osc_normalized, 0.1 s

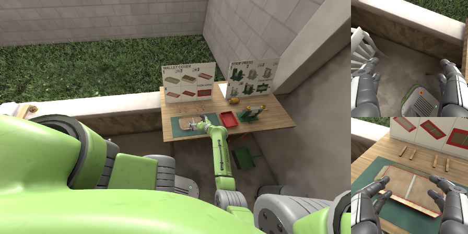R 540 -27 63, 57 49 -66, 69 -72 7, 83, tips 18 -50 147, 18 49 147, -18 50 146, -18 -49 147. L 165 457 198, 50 33 -80, 64 -76 8, 126, tips 18 74 147, 18 -74 147, -18 -74 147, -18 74 147. Base. Camera 97 17 811, 51 13 -85, 24 -97 0

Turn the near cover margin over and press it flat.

[-0.007, -0.048, 0.003, -0.007, -0.018, 0.088, -0.32, 0.000, 0.000, 0.000, 0.000, 0.000, 0.000, 0.000, 0.000, 0.000, 0.000, 0.000, 0.000, 0.000, 0.000, 0.000, 0.000, 0.000, 0.000, -1.00, 0.000, 0.000, 0.000, 0.000, 0.000, 0.000, 0.000, 0.000, 0.000, 0.000, 0.000, 0.000, 0.000, 0.000, 0.000]
